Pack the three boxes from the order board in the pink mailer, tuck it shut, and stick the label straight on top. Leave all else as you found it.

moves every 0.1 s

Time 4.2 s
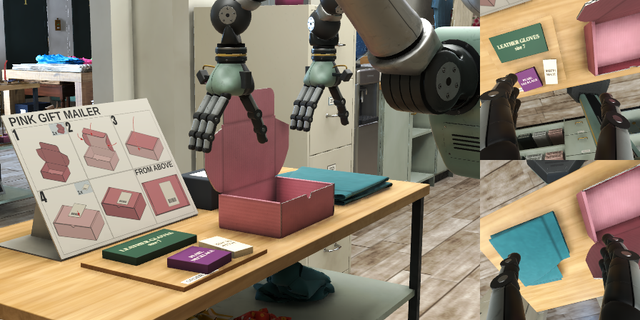C510 R551558704500600499421500439126t500425645i523574647m500574647r477574647e626471696 L496553608500600500579500561126t500576645i523426647m500426647r477426647e527459540

R502499500 L502499500
R502497500 L502497500
R501492500e498494499 L501491500e499492502
R501485499e498486500 L501484499e498484502
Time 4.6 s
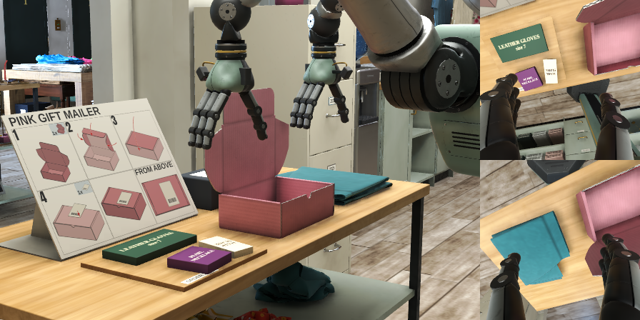C510 R551555704501600499421500439126t500425645i523574647m500574647r477574647e626469696 L496551608500600500579500561126t500576645i523426647m500426647r477426647e528458540

R502478499e498480500 L502478499e499479502
R502473500e499478498 L502474500e501477502
R502474500e498479498 L502474500e501478502
R502479500e498481499 L502478500e499480502
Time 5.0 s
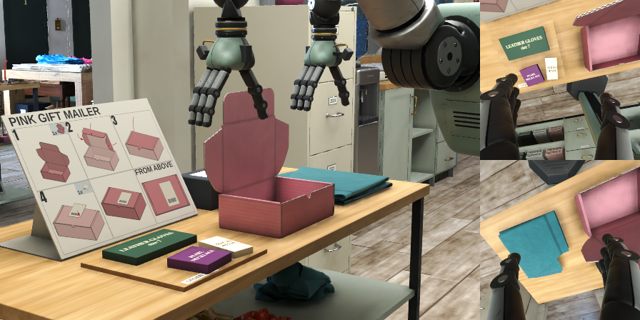C510 R551545704500600499421500439126t500425645i523574647m500574647r477574647e627460696 L496540608500600500579500561126t500576645i523426647m500426647r477426647e528448540

R501479500e498481499 L501478500e499480502
R501479500e498481499 L501479500e499480502
R501480499e498481500 L501480500e498480502
R502480499e498481500 L502480499e498480502
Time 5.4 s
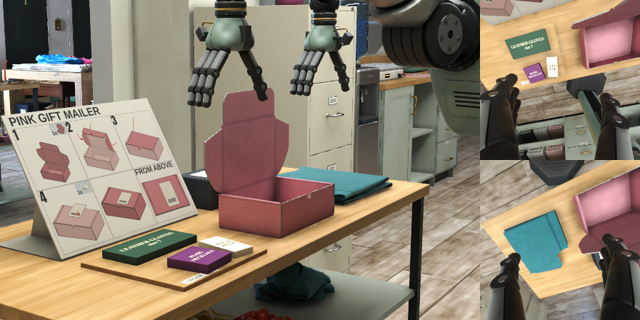C510 R551536703501600499421500439126t500425645i523574647m500574647r477574647e626451695 L496531608500600500579500561126t500576645i523426647m500426647r477426647e528439540

R502479500e498481500 L502479499e499479502
R502480500e498481500 L502479500e498480503
R502484500e498482501 L501483500e496481503
R502490500e498489502 L501490500e496487503
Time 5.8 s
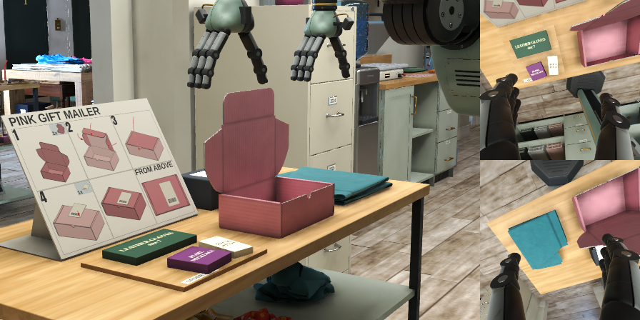C510 R551528704500600499421500439126t500425645i523574647m500574647r477574647e626442696 L496524608500600500579500561126t500576645i523426647m500426647r477426647e528430540

Re498497501
hold
hold
hold
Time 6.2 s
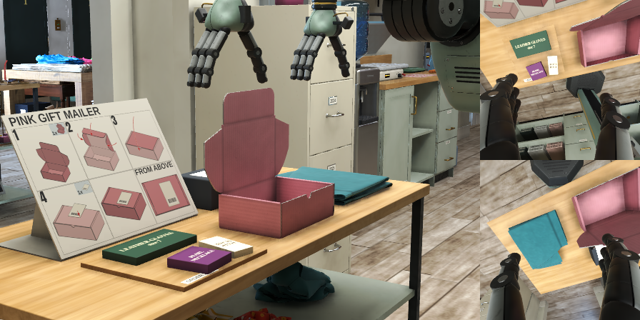C510 R551528704501600499421500439126t500425645i523574647m500574647r477574647e626441696 L496524608501600500579500561126t500576645i523426647m500426647r477426647e527429540

hold
R512500511501494501500
R523502524501486501500
R535505536501480500500
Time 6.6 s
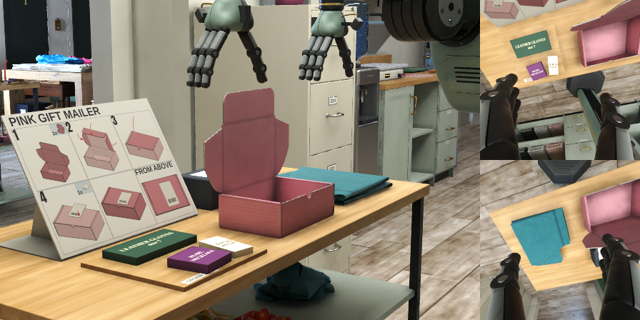C510 R557529711500600500431500428126t500425645i523574647m500574647r477574647e631440699 L496523608501600500579500561126t500576645i523426647m500426647r477426647e527429540

R542507541502476500500
R547508541502473500500
R550510538501472500500e540506523
R553513535501471499500e542512525
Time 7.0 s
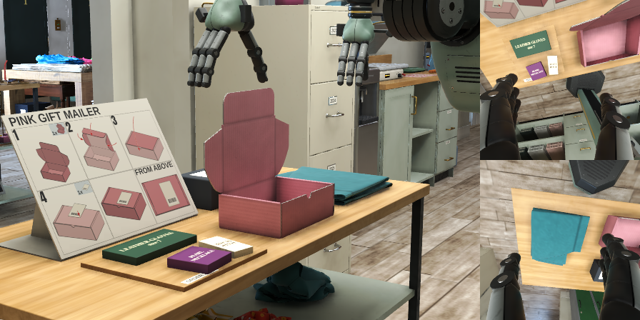C510 R578533729499600502466501406126t500425645i523574647m500574647r477574647e648440708 L496523608501600500579500561126t500576645i523426647m500426647r477426647e527429540

R553516532501471499500e542515522
R554517527501471498500e541514517
R555519522500470498500e543517516
R554520517500470499500e543516512
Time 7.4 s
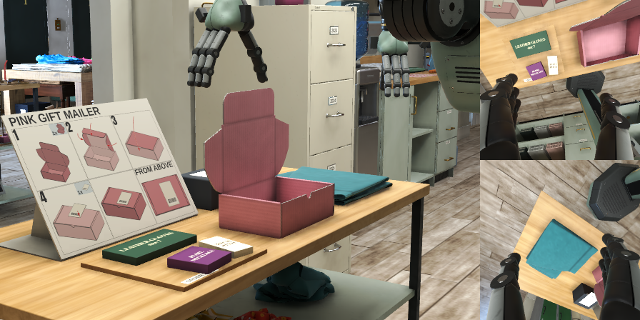C510 R601542740499600502510502401126t500425645i523574647m500574647r477574647e668446717 L496523608501600500579500561126t500576645i523426647m500426647r477426647e527429540

R553522512500470499500e543521511
R550522507499471499500e540520507
R548522504499472498500e536517503
R539518501499476499500e531519503
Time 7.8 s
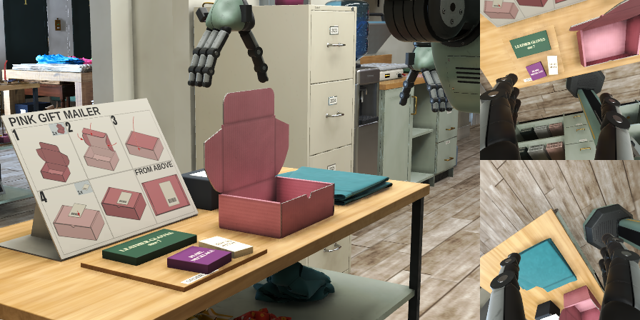C510 R623552744500600500551500414126t500425645i523574647m500574647r477574647e688454720 L496523608500600500579500561126t500576645i523426647m500426647r477426647e527429540

R528514499499482499500e524517503
R516508499500490499500
hold
hold
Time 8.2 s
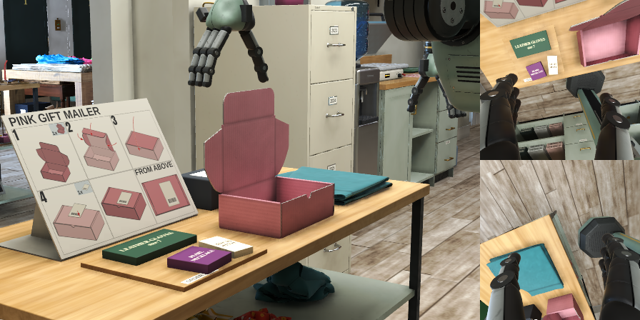C510 R628555743500600500562500421126t500425645i523574647m500574647r477574647e695459720 L496523608500600500579500561126t500576645i523426647m500426647r477426647e527429541

hold
hold
hold
R501498499
R502498499
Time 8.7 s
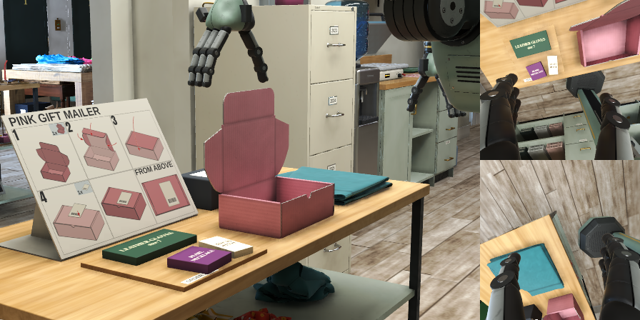C510 R628554743500600500562500421126t500425645i523574647m500574647r477574647e694459720 L496523608500600500579500561126t500576645i523426647m500426647r477426647e527429541

hold
hold
hold
B500501504
B500502517
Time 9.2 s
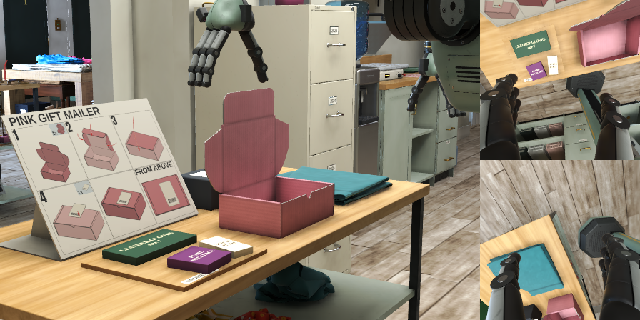C510 R628554743500600500562500421126t500425645i523574647m500574647r477574647e694459720 L496523608500600500579500561126t500576645i523426647m500426647r477426647e527429540

B500505534
B499507549
B499509558
B499509562
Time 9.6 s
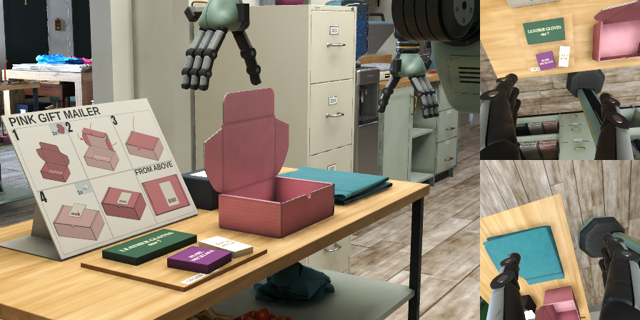C510 R605555739500600500572500431126t500425645i523574647m500574647r477574647e674459725 L493523586500600499569500572126t500576645i523426647m500426647r477426647e534429523

B499509561
B499508554
B500506542
B500503524
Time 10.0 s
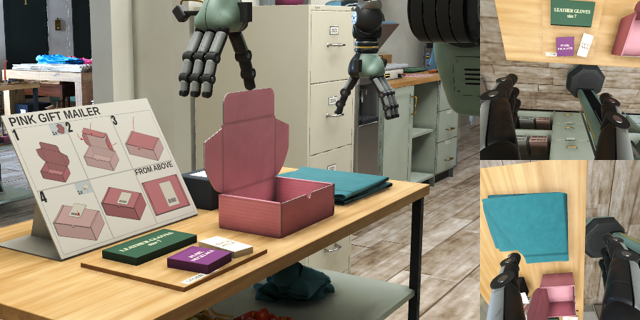C510 R579554729501600500582500443126t500425645i523574647m500574647r477574647e650459727 L493523560501600500557500582126t500576645i523426647m500426647r477426647e544429505

hold
R502500502
hold
hold
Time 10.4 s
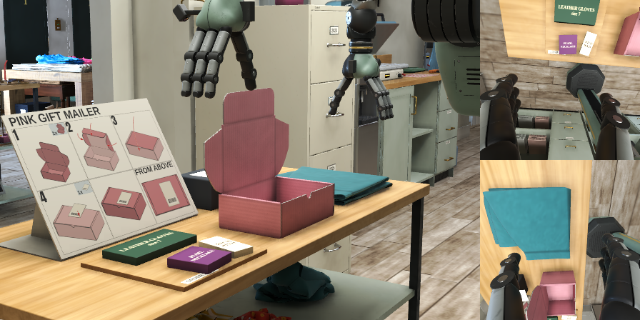C510 R577554728501600500583500444126t500425645i523574647m500574647r477574647e647459727 L494523559500600500556500583126t500576645i523426647m500426647r477426647e545429504

hold
hold
hold
L501499498501499500500
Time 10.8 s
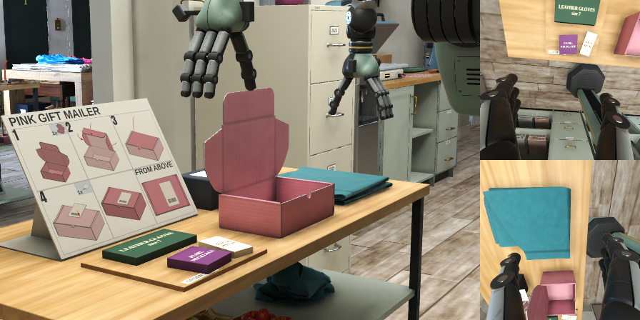C510 R577554728500600500583500444126t500425645i523574647m500574647r477574647e647459727 L494523558501600500556500583126t500576645i523426647m500426647r477426647e545429504

L500499496501497500500
L499499494502495500500
L498500492503493500500
L497501489504492500500
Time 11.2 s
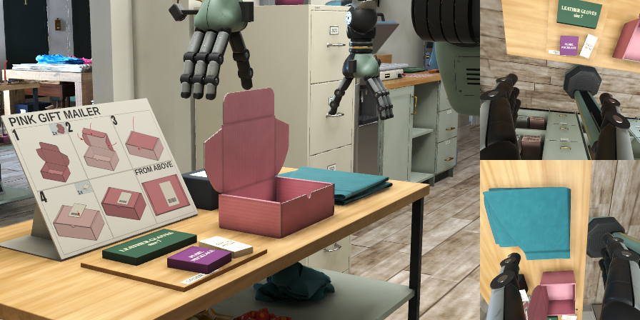C510 R577554728500600500583500444126t500425645i523574647m500574647r477574647e647459727 L493523556501600503549497587126t500576645i523426647m500426647r477426647e546431500

L497501488504490500500
L498502487505488500500e506509486
L498503486505487500500
L498505487506487499500
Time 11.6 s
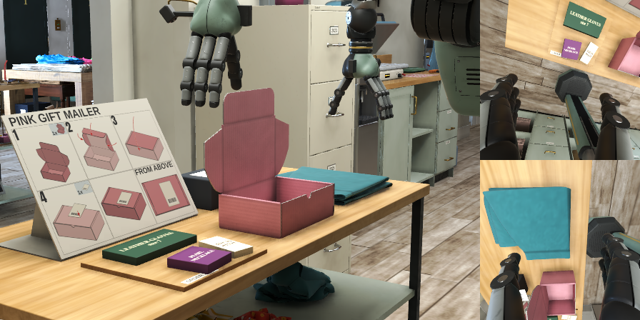C510 R577554728500600500583500444126t500425645i523574647m500574647r477574647e647459727 L492524551500600509536491593126t500576645i523426647m500426647r477426647e549436493

L498507487507486498500
L498509487507485497500
L499511489508484496500
L500513491508484496500e501527480
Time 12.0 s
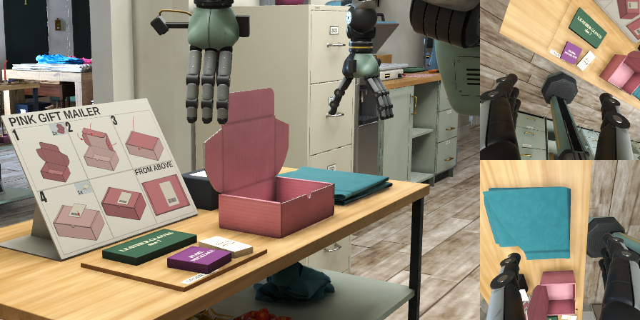C510 R577554728500600500583500444126t500425645i523574647m500574647r477574647e647459727 L490529545501598522510479597126t500576645i523426647m500426647r477426647e551445484

L501516494508484495500e500530480
L502518498509485493500e497532483
L502520502509485492500e495534485
L502522506508485492500e493535488
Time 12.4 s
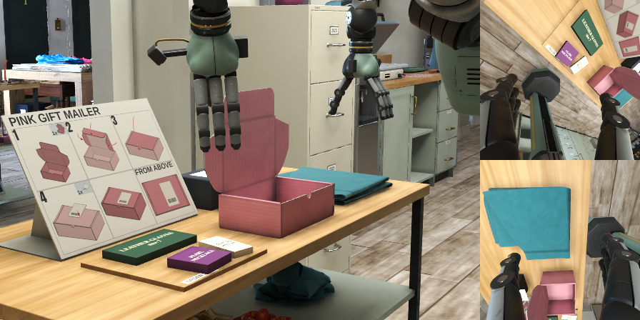C510 R577554728500600500583500444126t500425645i523574647m500574647r477574647e647459727 L491537544503594535484466593126t500576645i523426647m500426647r477426647e551459476

L503522511507487491500e490535491
L505522516507488490500e487537494
L505522521507489489500e485536497
L506521525506491489500e482536501
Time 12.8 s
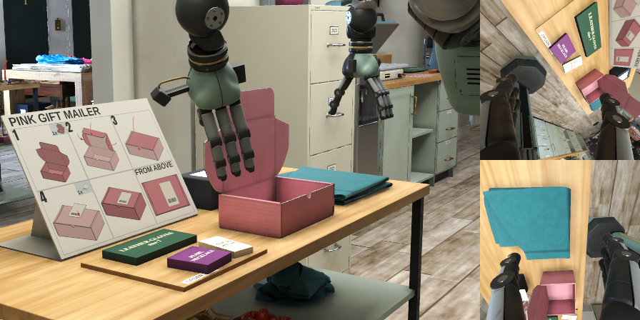C510 R577554728500600500583500444126t500425645i523574647m500574647r477574647e647459727 L492548551509588547461460583126t500576645i523426647m500426647r477426647e546475473

L506520528504492489500e479533505
L507518531503493489500e477530509
L508517533502494490500e476528513
L508514535500496490500e474522517
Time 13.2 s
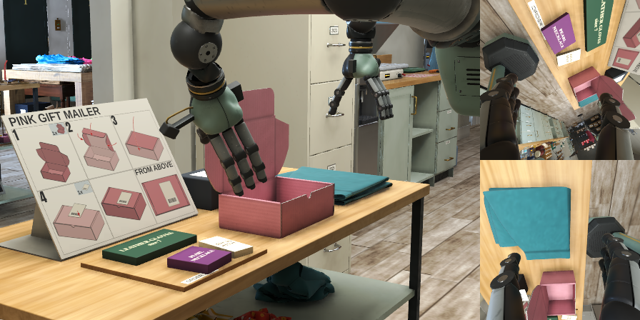C510 R577554728500600500583500444126t500425645i523574647m500574647r477574647e647459727 L494556563518583552447463576126t500576645i523426647m500426647r477426647e537488476

L508511534499497491500
L509511533497497492500e474515521
Re498500500 L508508532495497493500e473509524
L507506529494498494500e474503526
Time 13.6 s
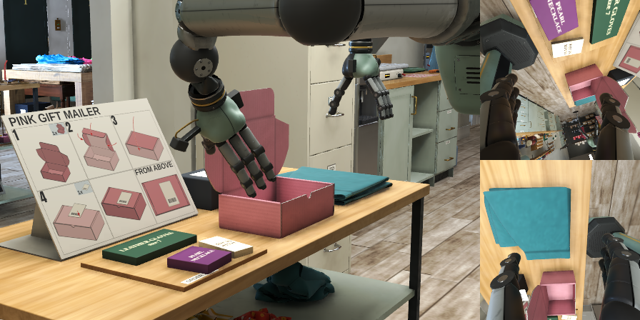C510 R577554728500600500583500444126t500425645i523574647m500574647r477574647e647459727 L497561578526582551439473574126t500576645i523426647m500426647r477426647e525494485

L506504528492498495500e472496529
L504503524491498497500e475490529
L502503518491498499500e479488526
L500501514490497501500e482486527
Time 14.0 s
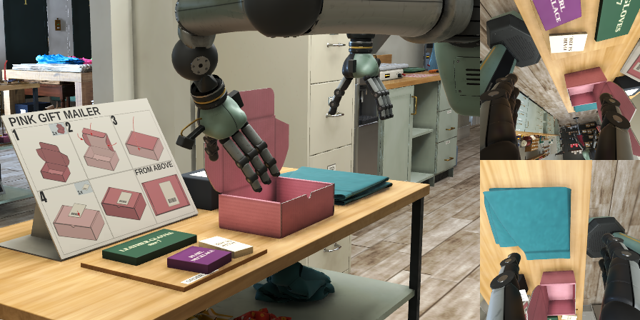C510 R577554728500600500583500444126t500425645i523574647m500574647r477574647e648459727 L499564589530585542435486575126t500576645i523426647m500426647r477426647e515491497

L498499511489497502500e482483525
L496498507489497503500e485481525
L493497504490496504500e489479524
L491496501490495504500e492475522
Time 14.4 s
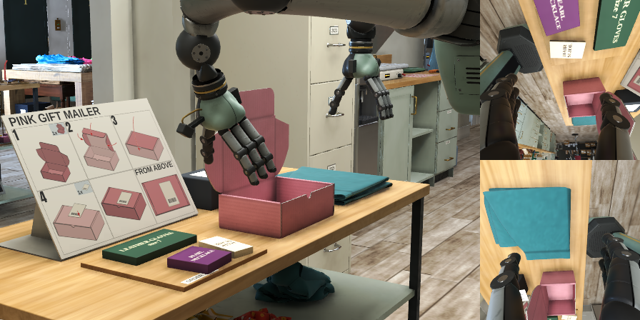C510 R577554728500600500583500444126t500425645i523574647m500574647r477574647e647459727 L497564593525593527431497573126t500576645i523426647m500426647r477426647e509483507

L490494498490495505500e494475520
L488493496490494506500e495478520
L487492495491494506500e497477518
L487492493491495507500e499477516
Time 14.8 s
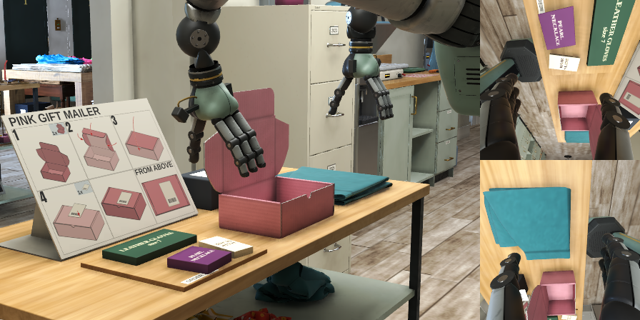C510 R577554728500600500583500444126t500425645i523574647m500574647r477574647e648459727 L491561592516598515425502566126t500576645i523426647m500426647r477426647e507472514

L487491492492495507500e500479514
L488491492493495506500e501481512
L489491492494495505500e502482511
L490491493495495505500e502485509
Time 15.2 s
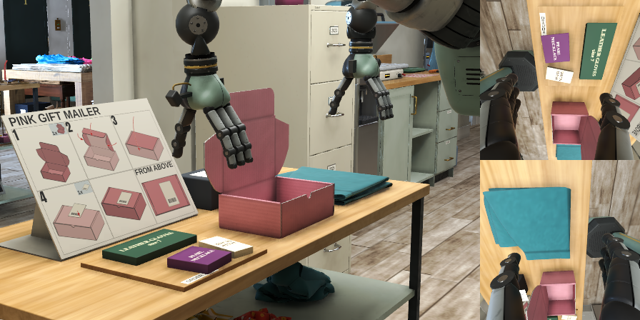C510 R577554728500600500583500444126t500425645i523574647m500574647r477574647e648459727 L485558588507600505420502560126t500576645i523426647m500426647r477426647e508464519

L492492494496496505500e502487508
L494494494497497504500e502490507
L495495495498498502500e501493506
L497496497499499501500
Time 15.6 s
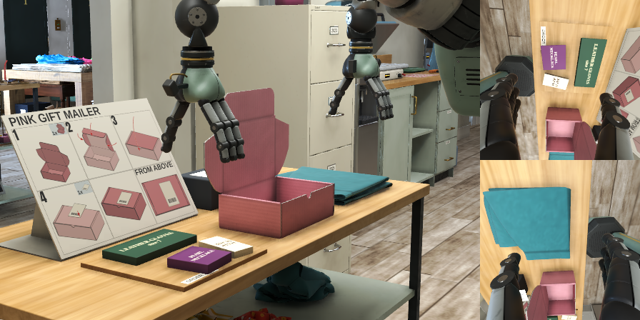C510 R577554728500600500583500444126t500425645i523574647m500574647r477574647e648459727 L481555586501600500417501556126t500576645i523426647m500426647r477426647e509459521

hold
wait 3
L501499499
L502498499
hold
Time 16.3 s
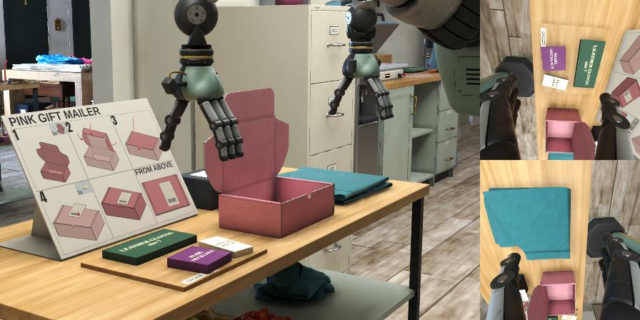C510 R577554728500600500583500444126t500425645i523574647m500574647r477574647e648459727 L481554586501600500417500556126t500576645i523426647m500426647r477426647e509459521

hold
hold
L493509504t500496500i500504500m500504500r500504500
L483520509t500493500i500507500m500507500r500507500
L474530515500499501500t500490500i500510500m500510500r500510500e485518527
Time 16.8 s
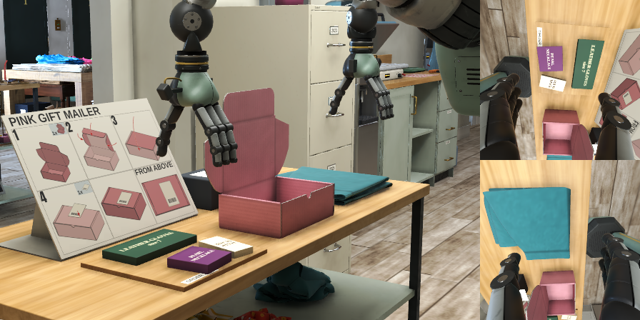C510 R577554728500600500583500444126t500425645i523574647m500574647r477574647e648459727 L479557587501600500417500556126t500573645i523428647m500428647r477428647e507460524

L469537518t500490500i500510500m500510500r500510500e482529531
L468540518t500491500i500505500m500505500r500505500e483532533
L469539517t500493500i500504500m500504500r500504500e486532533
L475538514t500498500i500499500m500499500r500499500e489533529
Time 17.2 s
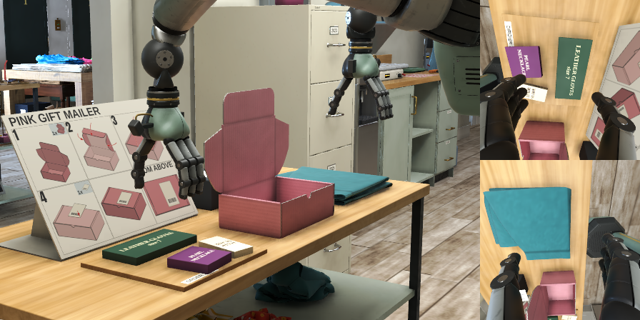C510 R577554728500600500583500444126t500425645i523574647m500574647r477574647e648459727 L463576595500600499417501555105t500561646i523439647m500439647r477439647e500473538

L483535509t500498501i500504500m500504500r500504500
L492528505t500504500i500501500m500501500r500501500
L498521501t500500499i500503500m500503500r500503500
L500510499t500496500i500502500m500502500r500502500
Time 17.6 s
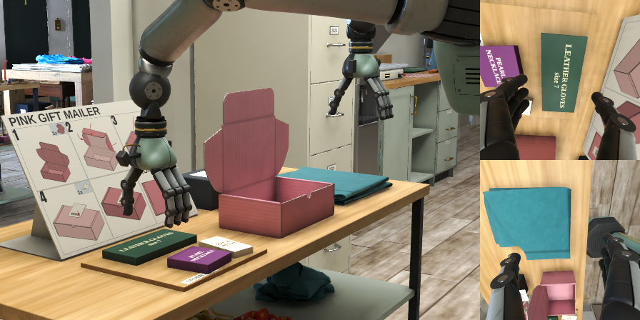C510 R577554728500600500583500444126t500425645i523574647m500574647r477574647e648459727 L458589598500600499417500555104t500562646i523441647m500441647r477441647e498482544

L500503499t500483501i500508501m500508501r500508501
Lt500499500i500501500m500501500r500501500
L501499499500499500500t500495500i500503500m500503500r500503500
Lt500506498i500497499m500497499r500497499
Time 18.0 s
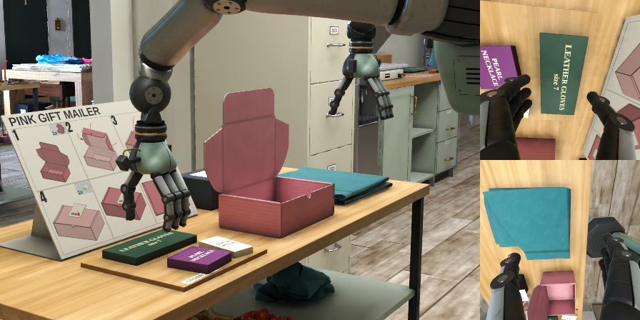C510 R577554728500600500583500444126t500425645i523574647m500574647r477574647e648459727 L458590598500600500416500555093t500555646i523445647m500445647r477445647e498483545

Lt500504499
L501500499
L500504499
L499510498
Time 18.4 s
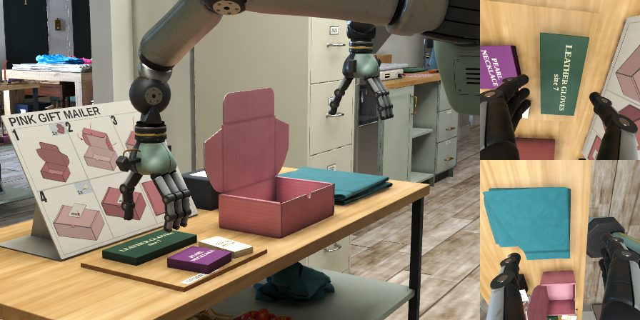C510 R577554728500600500583500444126t500425645i523574647m500574647r477574647e648459727 L458591598500600500416500554098t500558645i523443646m500443646r477443646e498483545

L499516498e498517502
L499520498
L499519498
L500514500
